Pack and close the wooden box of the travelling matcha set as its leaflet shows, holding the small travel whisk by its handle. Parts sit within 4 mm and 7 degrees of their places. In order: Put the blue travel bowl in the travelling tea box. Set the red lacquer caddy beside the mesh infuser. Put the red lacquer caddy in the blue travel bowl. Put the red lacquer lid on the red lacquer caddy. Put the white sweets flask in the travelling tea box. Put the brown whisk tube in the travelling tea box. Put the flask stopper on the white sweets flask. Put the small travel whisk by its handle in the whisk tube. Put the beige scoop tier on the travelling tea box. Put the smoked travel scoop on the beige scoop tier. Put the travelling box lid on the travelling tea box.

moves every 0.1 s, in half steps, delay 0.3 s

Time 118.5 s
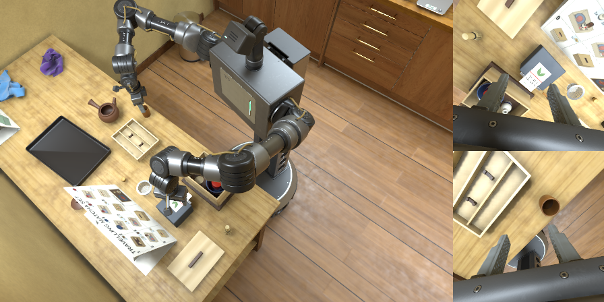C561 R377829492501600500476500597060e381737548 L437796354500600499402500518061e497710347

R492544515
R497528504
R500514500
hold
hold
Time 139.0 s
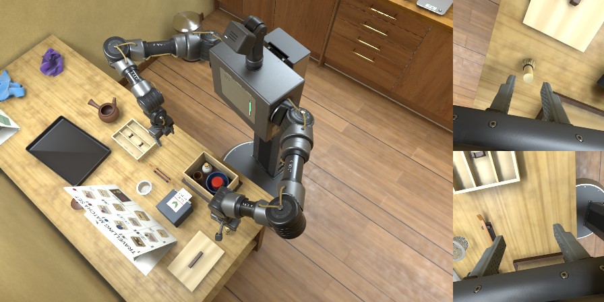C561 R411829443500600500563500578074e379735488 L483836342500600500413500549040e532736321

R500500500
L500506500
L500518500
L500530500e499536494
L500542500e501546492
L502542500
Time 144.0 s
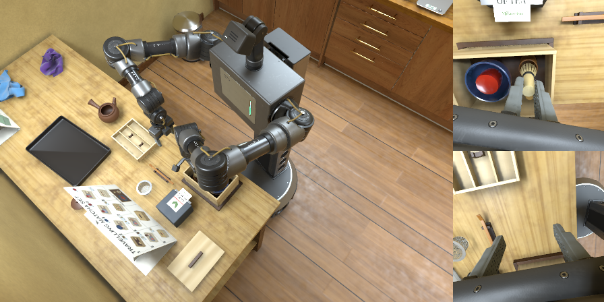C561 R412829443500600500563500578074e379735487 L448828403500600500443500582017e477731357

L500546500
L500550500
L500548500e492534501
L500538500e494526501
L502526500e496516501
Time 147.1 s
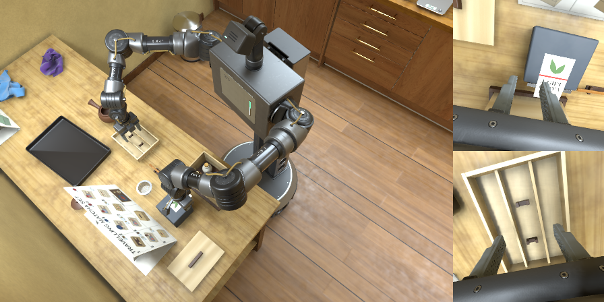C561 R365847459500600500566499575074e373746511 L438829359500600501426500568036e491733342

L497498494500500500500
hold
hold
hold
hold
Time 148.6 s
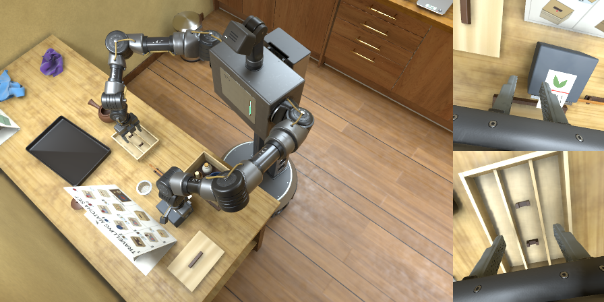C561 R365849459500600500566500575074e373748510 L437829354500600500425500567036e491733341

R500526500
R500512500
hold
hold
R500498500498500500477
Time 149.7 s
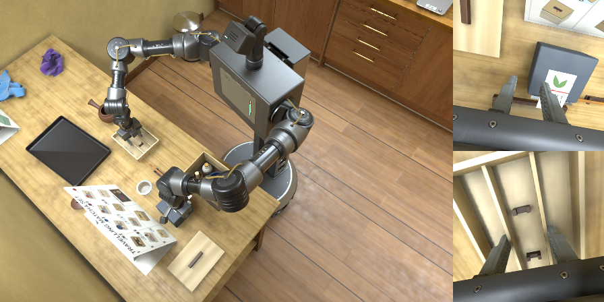C561 R365857459500600500566500575056e373754509 L437829354500600500425500567036e491733341

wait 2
R500484500
R502464498
R516444486
R537434473502500500500
R563434456e505456463
R581440443
R595448437
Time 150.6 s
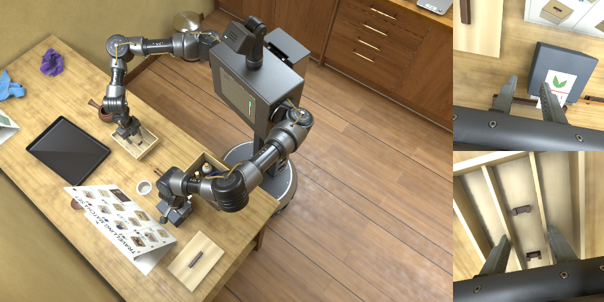C561 R367850457500600499566501575056e373749509 L437829355500600500425500567036e491733341

R601452441
R604454442500498498500
R606454446e521466429
R606456446
R608458448
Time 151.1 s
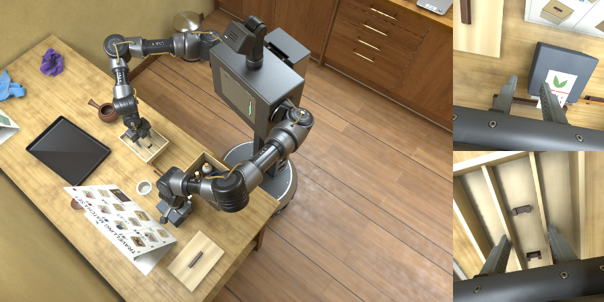C561 R387837443500600500566500575056e376741495 L437829354500600500425500567036e491733341

R608462446500498500500e541460412
R608464448e553450407
R608466446e559452408
R610468446
R612474443
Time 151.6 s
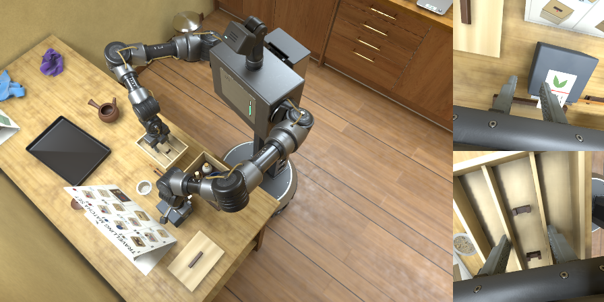C561 R413827430500600500565500576056e385731474 L437829354500600500425500567036e491733341

R610478444500498500500
R609486440
R607494438
R605506436e584508419
R599518439e585518425
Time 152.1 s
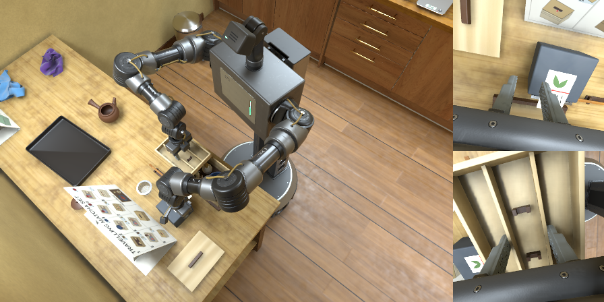C561 R440820416500600500564500577056e401726452 L437829354500600500425500567036e491733341

R576534450e569528441
R550548465e547538458
R522544481e521534477
R507534495e507524489
R500516500
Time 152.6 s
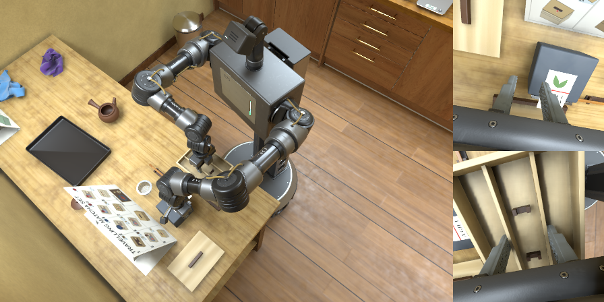C561 R462825402499600501564500577056e419732435 L437829354500600500425500567036e491733341

R500506502
hold
hold
R498500500
R498504500
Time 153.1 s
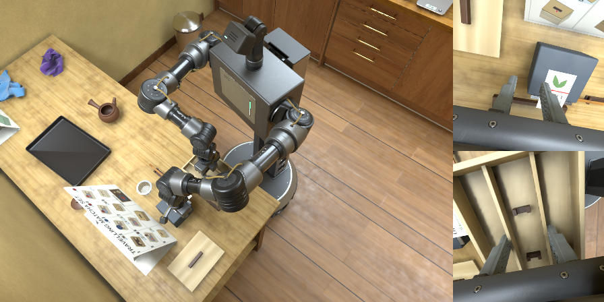C561 R464831400500600500564500577056e420735434 L437829354500600500425500567036e491733341

R498508500
R500510500
R500510500
R502508500
R500508500
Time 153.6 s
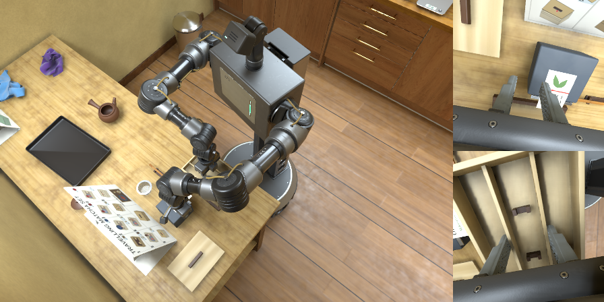C561 R464832400500600500564500577056e420736433 L437829354500600500425500567036e491733341

R500506502
R500504502
hold
hold
R500502500502498500511
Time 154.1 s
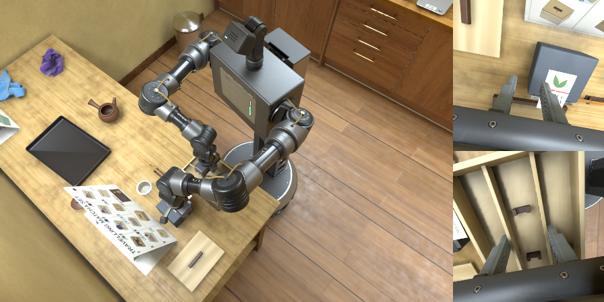C561 R464834400500600500564500577056e420738433 L437829354500600500425500567036e491733341

hold
hold
R500500500500500500500
R500492500
R500476502
R498456502
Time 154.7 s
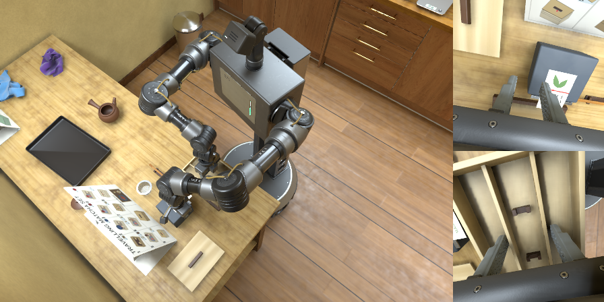C561 R464834400500600500564500577067e420738433 L437829354500600500425500567036e491733341

R494438501
R474434503500500500466
R445444509
R415462515
R394482520e437480556
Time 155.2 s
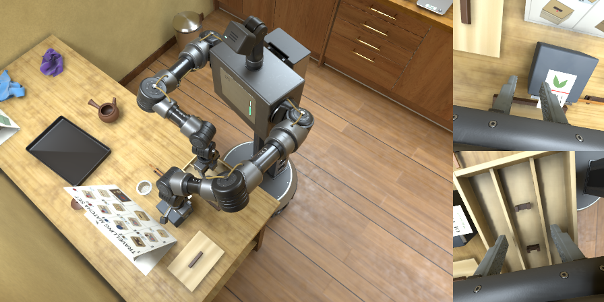C561 R463825400500600500564500577067e418730436 L437829354500600500425500567036e491733341

R386496523e435486561
R386504523
R388510522
R388514524
R388520524
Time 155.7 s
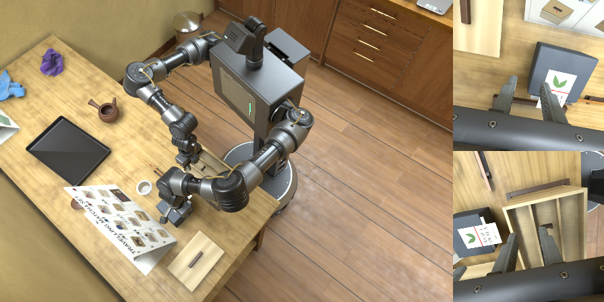C561 R441819405500600500564500577033e403725450 L437829354500600500425500567036e491733341

R386524525
R390530526
R396536525e467522541
R412546521e474528530
R436552516500502500500e482532516
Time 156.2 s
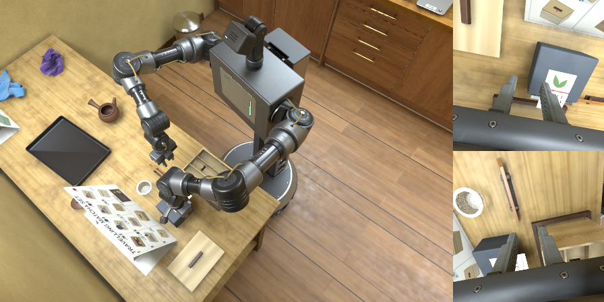C561 R413823411501600500564500577033e391729464 L437829354500600500425500567036e491733341

R459548511
R480536505
R494520501
R500508500
R502502500
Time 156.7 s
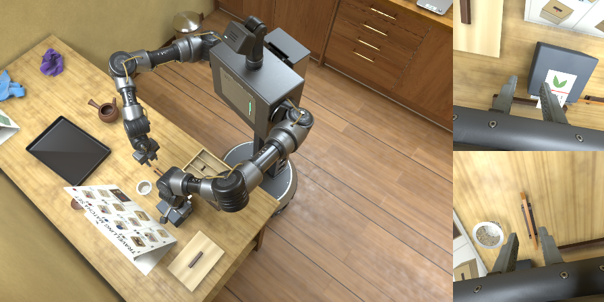C561 R396834415501600500564499577033e386736468 L437829354500600500425500567036e491733341

hold
hold
hold
R511510495
R523524487
R530546480500498502500
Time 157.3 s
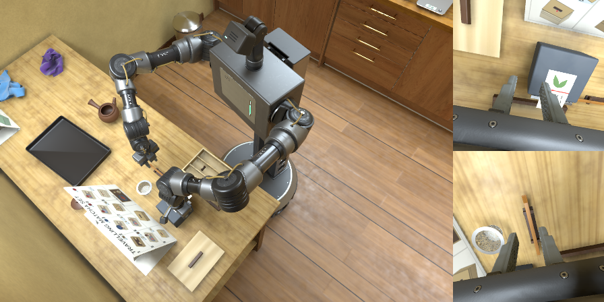C561 R396836415500600500564500577033e386737468 L437829354500600500425500567036e491733341

R527564478
R522576483
R513574490
R506562497
R502548500
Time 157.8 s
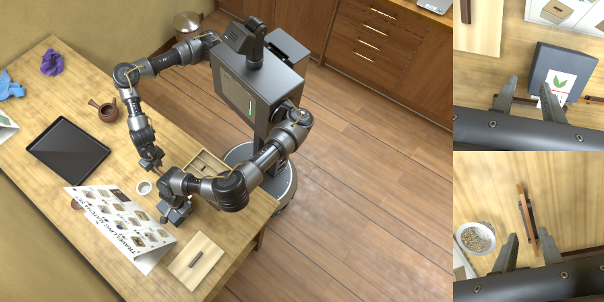C561 R402848411500600501564500577033e389746461 L437829354500600500425500567036e491733341

R500530500
R500516500
R500506500
hold
hold
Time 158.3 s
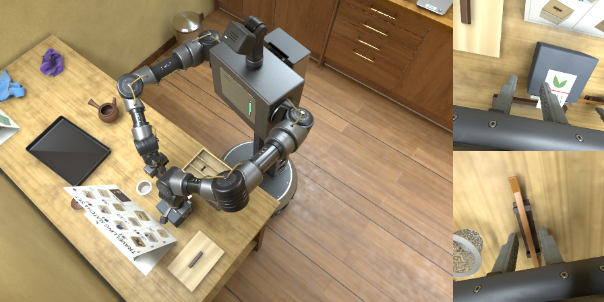C561 R402858411500600500564500577033e390754459 L437829354500600500425500567036e491733341

R500500500500500498476
hold
hold
hold
hold
R500500500500500502497
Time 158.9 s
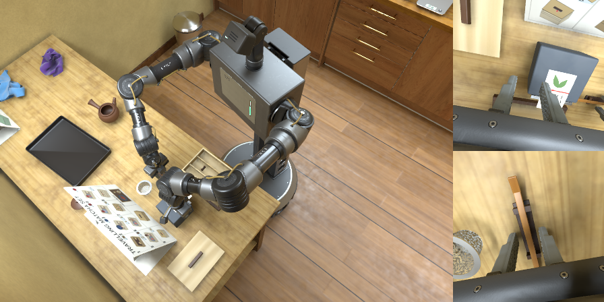C561 R402859411500600500564500577020e390755460 L437829354500600500425500567036e491733341

Re503492494
hold
hold
hold
R500486502
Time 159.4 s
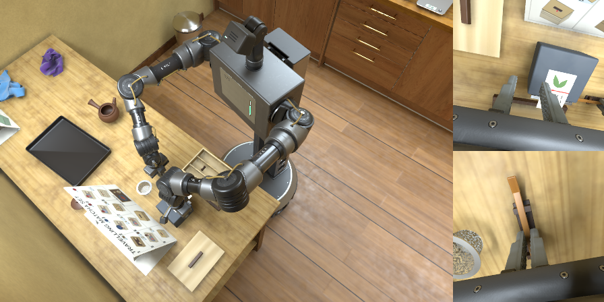C561 R402859410500600500564500577008e390754459 L437829355500600500425500567036e491733341

R500466502
R502434500
R506410499
R514390496
R524388495e507422507
